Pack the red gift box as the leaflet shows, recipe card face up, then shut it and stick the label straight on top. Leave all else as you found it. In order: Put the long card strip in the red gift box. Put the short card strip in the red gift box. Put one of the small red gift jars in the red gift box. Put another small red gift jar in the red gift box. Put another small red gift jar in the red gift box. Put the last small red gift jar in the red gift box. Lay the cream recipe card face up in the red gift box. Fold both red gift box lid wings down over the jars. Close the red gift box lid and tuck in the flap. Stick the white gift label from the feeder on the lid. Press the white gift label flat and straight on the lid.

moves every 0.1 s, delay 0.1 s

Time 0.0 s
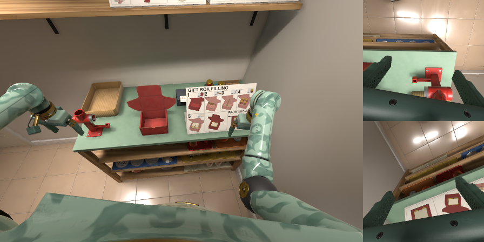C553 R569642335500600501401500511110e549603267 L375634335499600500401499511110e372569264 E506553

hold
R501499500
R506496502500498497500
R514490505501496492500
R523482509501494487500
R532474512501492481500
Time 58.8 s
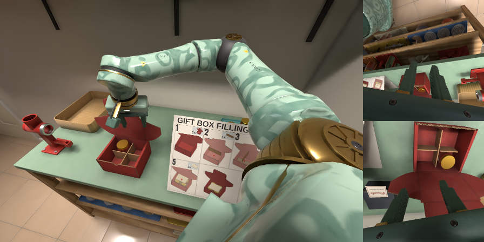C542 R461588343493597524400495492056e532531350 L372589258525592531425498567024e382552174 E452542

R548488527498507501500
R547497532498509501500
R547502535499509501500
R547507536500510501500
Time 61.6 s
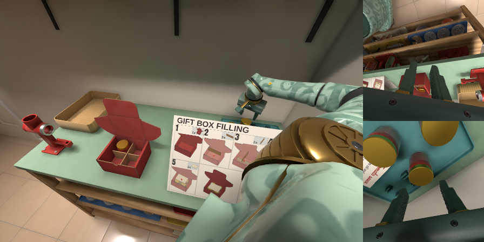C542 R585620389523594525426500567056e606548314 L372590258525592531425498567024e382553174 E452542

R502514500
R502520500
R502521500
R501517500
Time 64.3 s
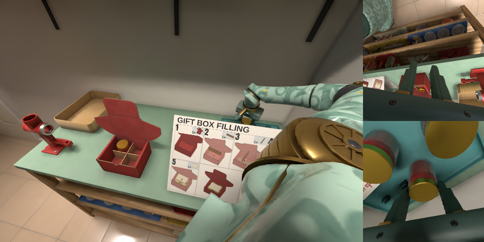C542 R586630389523594525426500567050e604547318 L372589258525592531425498567024e382553174 E452542

R500472500
R498459499500500501500
R489453498500500504500e508497488
R478453497500500508500e505499491
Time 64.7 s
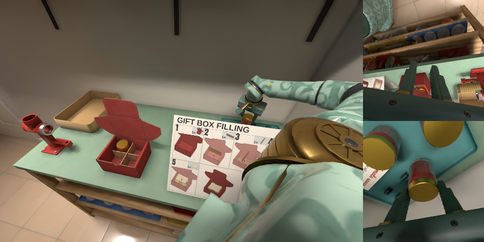C542 R586620389522594525426500567050e606545314 L372589258525592531425498567024e382553174 E452542

R465458496500500510500e501499498
R456466494499500510500e496498506
R450472493499499509500e493498511
R447475491499499508500e491498514
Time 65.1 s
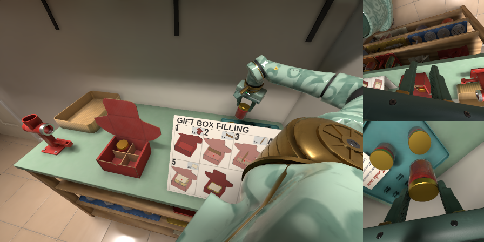C542 R573603388510596525426491567050e607545313 L372589258525592531425498567024e382553174 E452542

R447477490500499507500e488497516
R446479489499499507500e487497518
R446480487499499507500e485498519
R446480487499499506500
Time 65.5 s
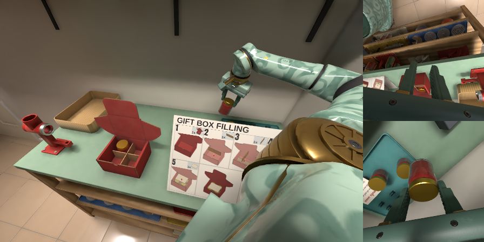C542 R551594384500597524427484566050e602544320 L372589258525592531425498567024e382553174 E452542

R447481485499499506500
R447482484499499506500
R448483482499498505500
R448483480498498504500
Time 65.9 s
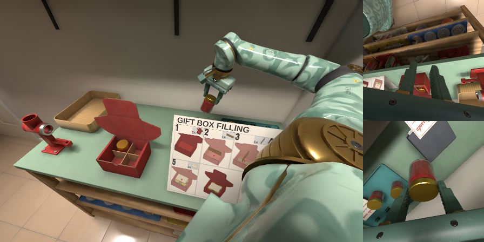C542 R529586378492597523428479566050e595542328 L372589258525592531425498567024e382553174 E452542

R449483478498499503500
R450483476499499503500
R452484473499499503500e468489520
R454484471498498502500e465487519
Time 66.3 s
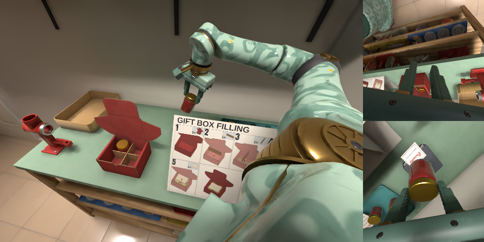C542 R508579369488597521428477565050e583539338 L372589258525592531425498567024e382553174 E452542

R455486469498498500500e462486518
R455488467e458486517
R456490465499499498500
R458493464499498497500
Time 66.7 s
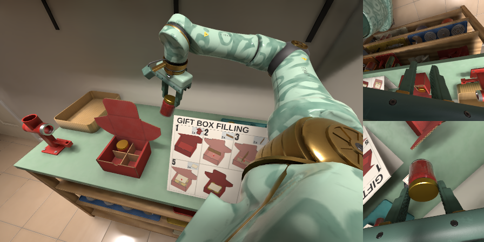C542 R488574357487597518427478564050e566533346 L372589258525592531425498567024e382553174 E452542

R457498465499498496500
R457505468500498494500
R459517478502498492500
R461528489504498490500
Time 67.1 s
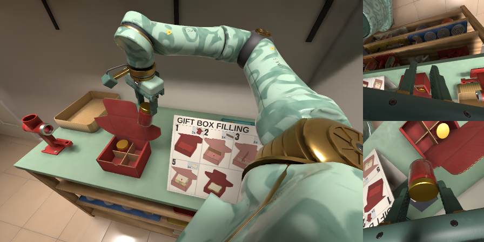C542 R470573343494598518424484563050e543528350 L372589258525592531425498567024e382553174 E452542

R466537502505499490500
R471543511505500490500
R478546518505500490500
R484546520504501490500
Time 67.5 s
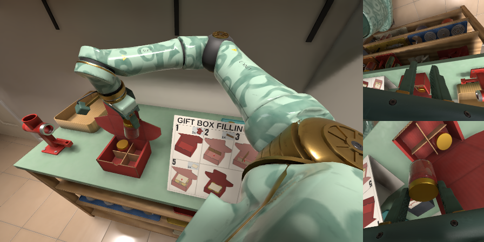C542 R455588343509597523421492561050e521530347 L372589258525592531425498567024e382553174 E452542

R491539516503502492500
R497529509501502495500
R500515504500501498500
R501505502
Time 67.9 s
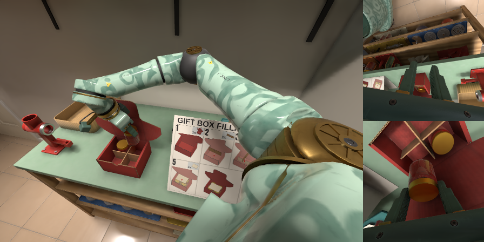C542 R450604348521594527422500563050e509537344 L372589258525592531425498567024e382553174 E452542

hold
hold
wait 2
R501498500
hold
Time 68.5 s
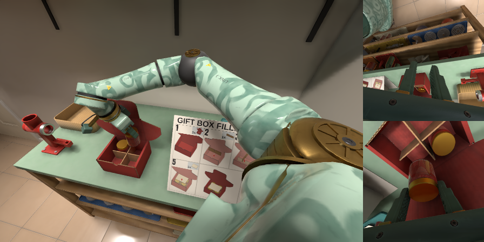C542 R450606349521594526422500563050e509538344 L372589258525592531425498567024e382553174 E452542

R501498500
hold
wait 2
R502506499500499500500
R503514499500498500500
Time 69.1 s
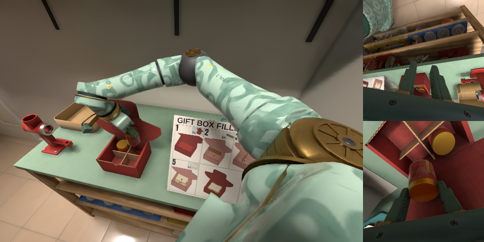C542 R451606349521594526422500563050e509538344 L372589258525592531425498567024e382553174 E452542

R503523499
R502530499
R501534499
R500534499
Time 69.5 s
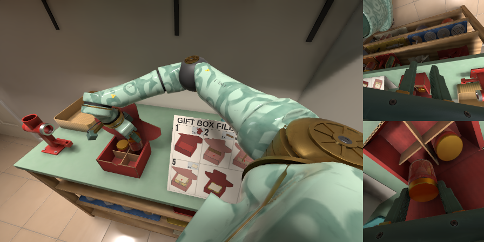C542 R451615349521594527421500562050e509544344 L372589258525592531425498567024e382553174 E452542

R500531499
R501526500
R501517500
R500509499
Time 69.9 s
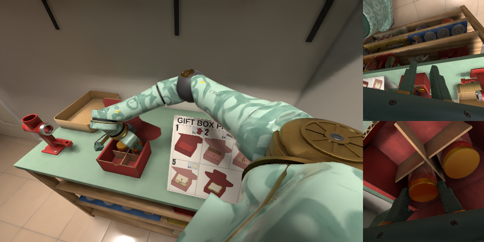C542 R451628349521594527421500562050e507552343 L372589258525592531425498567024e382553174 E452542

R500503499
hold
hold
hold
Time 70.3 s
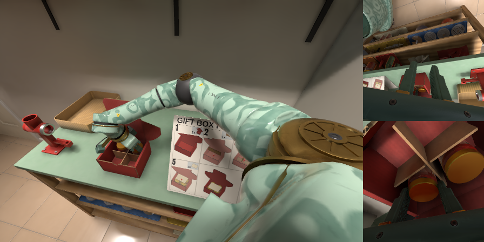C542 R451630349521594527421500562050e507553342 L372589258525592531425498567024e382553175 E452542

R500499500500500500500
hold
hold
hold
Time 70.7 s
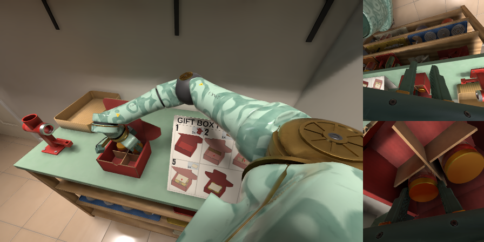C542 R451630349522594527421500562050e507553342 L372589258525592531425498567024e382553174 E452542

R501500500500500500510
R500500500500500500507
hold
hold
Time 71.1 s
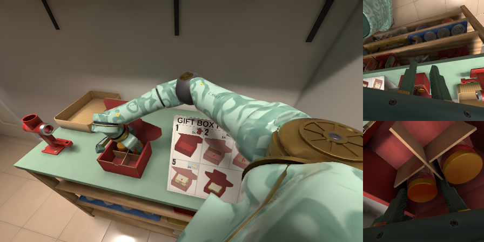C542 R451630349521594527421500562057e507553342 L372589258525592531425498567024e382553174 E452542

hold
R501497499
R501492499499500500500
R501477498499498501500
R502461496499497501500
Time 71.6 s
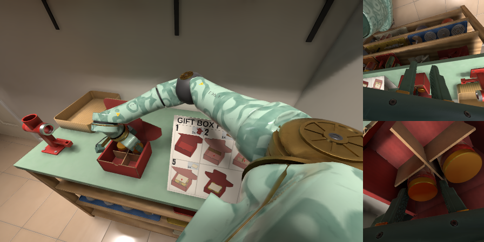C542 R451629349521594527421500562057e507552342 L372589258525592531425498567024e382553174 E452542

R506451491499497502500
R510449485498496502500
R515449483496497503500
R518449484495498503500
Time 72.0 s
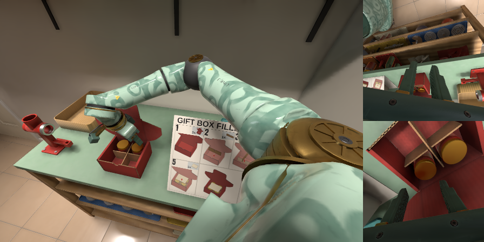C542 R453611345517595526418499558057e513540346 L372589258525592531425498567024e382553174 E452542

R521450487495499503500
R523451490494500504500
R528453496494501504500
R532456504494501504500
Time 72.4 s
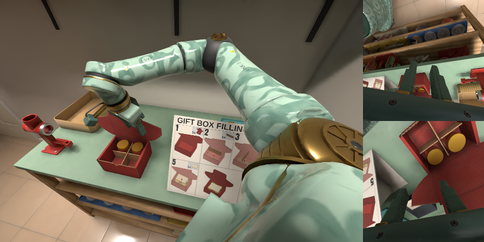C542 R461590340511597520417498556057e525530348 L372589258525592531425498567024e382553174 E452542

R536464514494501504500
R540472522495501504500
R543482529496502503500
R544490532497502503500
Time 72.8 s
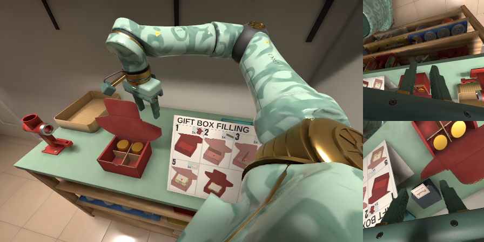C542 R476575344504599512418496557057e545525349 L372589258525592531425498567024e382553174 E452542

R544498533497502502500
R545504533498502502500
R546509531498502501500
R547514529499502501500
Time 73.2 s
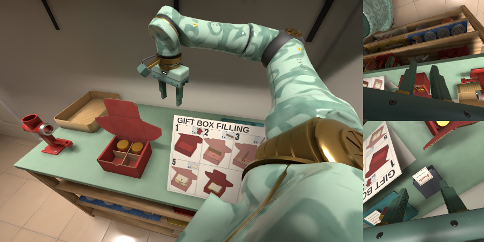C542 R494573357500600507420495559057e565529346 L372589258525592531425498567024e382553174 E452542

R547517526499502501500
R548520524499502500500
R548522521499502500500
R548524518499502500500
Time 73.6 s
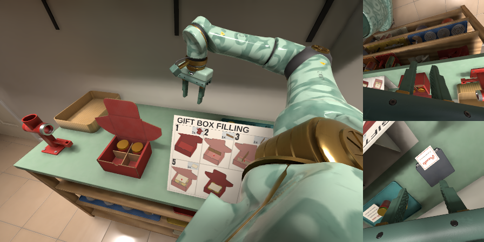C542 R513580368498600505421495561057e581536339 L372589258525592531425498567024e382553174 E452542

R547525516499502499500
R547526515499502499500
R546527514
R546529513499502499500
